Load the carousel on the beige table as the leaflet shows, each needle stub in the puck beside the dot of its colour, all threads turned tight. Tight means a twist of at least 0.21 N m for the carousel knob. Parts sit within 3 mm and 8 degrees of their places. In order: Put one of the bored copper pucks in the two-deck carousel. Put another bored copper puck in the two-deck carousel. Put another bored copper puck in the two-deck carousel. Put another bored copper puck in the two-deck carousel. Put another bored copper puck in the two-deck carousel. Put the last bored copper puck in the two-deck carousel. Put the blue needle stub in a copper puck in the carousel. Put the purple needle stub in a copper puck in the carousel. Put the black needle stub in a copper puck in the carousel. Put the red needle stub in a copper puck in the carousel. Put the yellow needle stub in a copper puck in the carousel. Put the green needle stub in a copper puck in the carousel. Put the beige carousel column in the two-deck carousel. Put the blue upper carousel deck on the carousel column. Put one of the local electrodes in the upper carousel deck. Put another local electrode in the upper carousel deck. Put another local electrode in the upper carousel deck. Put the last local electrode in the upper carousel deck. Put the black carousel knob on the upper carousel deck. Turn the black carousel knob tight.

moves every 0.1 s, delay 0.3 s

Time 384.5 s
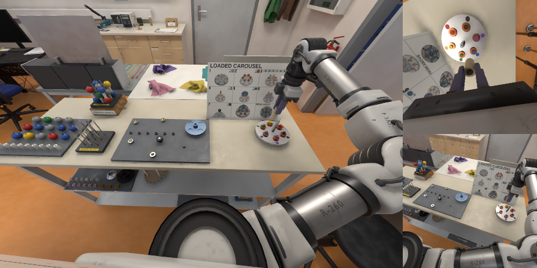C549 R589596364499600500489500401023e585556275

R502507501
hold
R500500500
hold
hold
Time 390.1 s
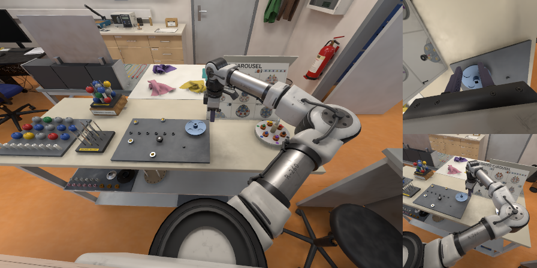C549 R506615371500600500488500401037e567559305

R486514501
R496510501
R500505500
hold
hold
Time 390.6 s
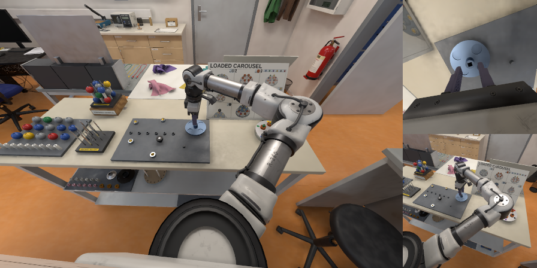C549 R493622372500600500488500401037e561562312

R500505500
R500511499
R500514499
R500514500
R500511500
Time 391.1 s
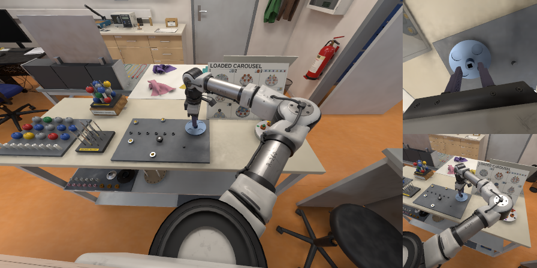C549 R493625372500600500489500401037e561563312

R500508500
hold
R500501500
hold
hold
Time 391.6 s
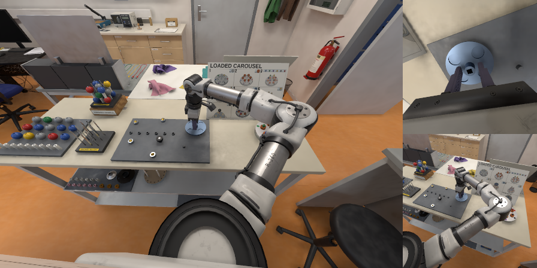C549 R493629371500600500488500401037e561565312

R500500500500500500463
hold
hold
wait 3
R500497500
R501492500
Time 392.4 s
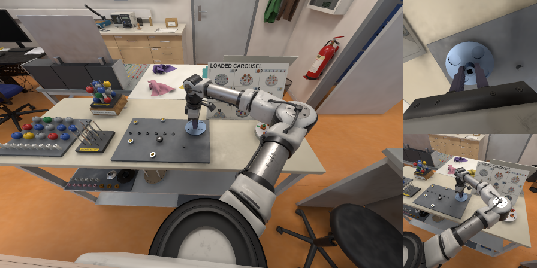C549 R493629371499600500488500401023e561565312

R506483500
R515474499
R528470498
R540472497
R549476497
R552482497
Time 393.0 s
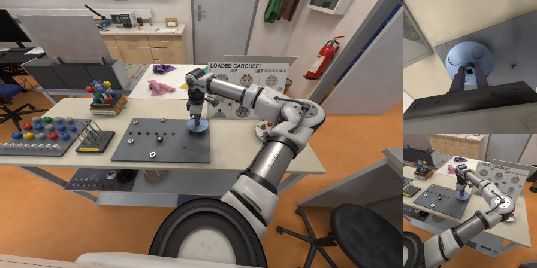C549 R501619371500600500489500401023e564561308

R553485497
R554488496
R555489496
R555489496
R554489496
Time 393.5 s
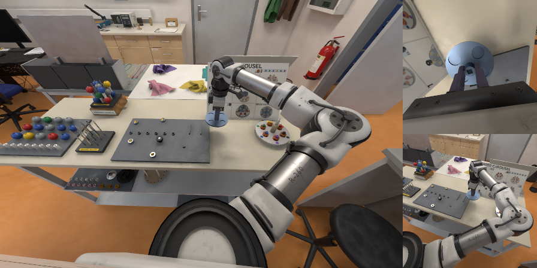C549 R528611369499600500489500401023e575558294

R554490496
R555490496500501499500
R555490496
R554489496
R554490496500500500500
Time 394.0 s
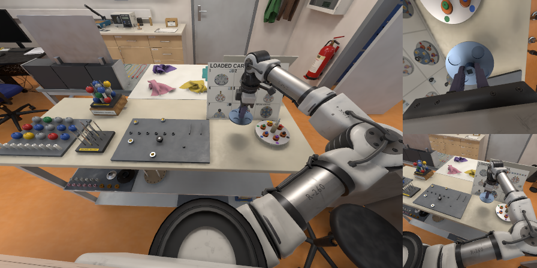C549 R556605368500600500488500401023e582558282

R554492496
R553494496
R548497497
R540501497
R527506498
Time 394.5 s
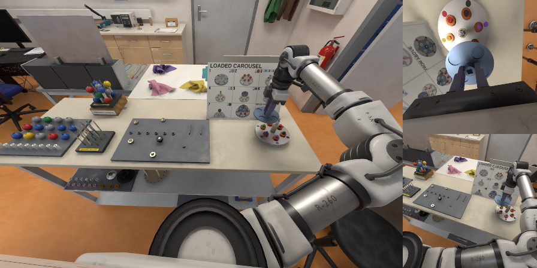C549 R583601366499600500488500401023e585558277

R514509499
R504507500
R500503500
R500500500
R500500500
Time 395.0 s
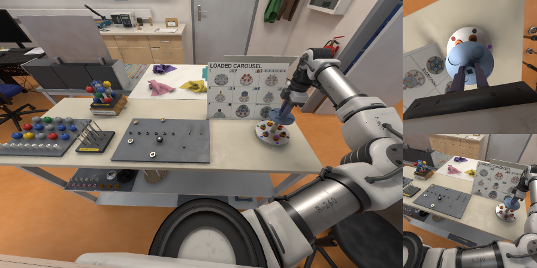C549 R593604365500600500488500401023e585560276

hold
R499502500
R499507500
R500511500
R500512500
R500510500
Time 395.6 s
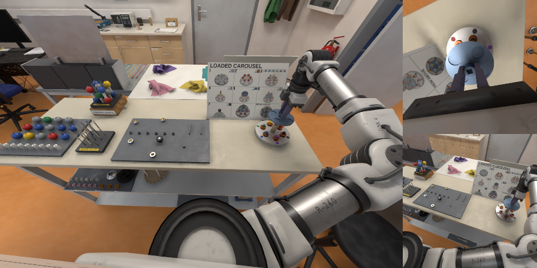C549 R593606365500600500488500401023e586560276

R500508500
R501508500
R500510499
R500510499
R500509500
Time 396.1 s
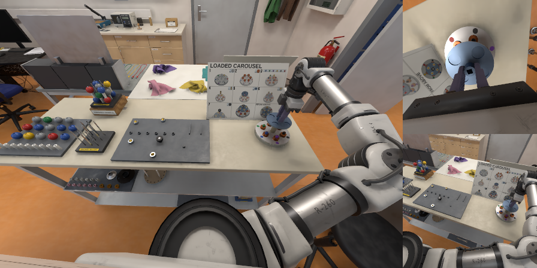C549 R593611365500600501488500401023e586563275

R500508500
R500506500
R500504500
hold
hold
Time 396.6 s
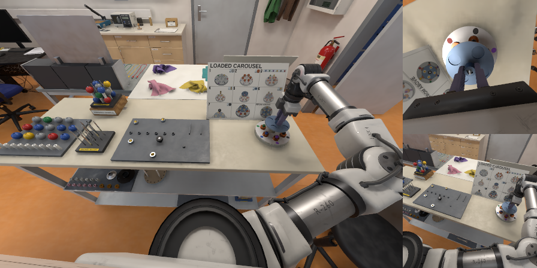C549 R593616365500600500488500401023e587565275

R500501500500500500515
hold
hold
hold
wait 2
R500498500
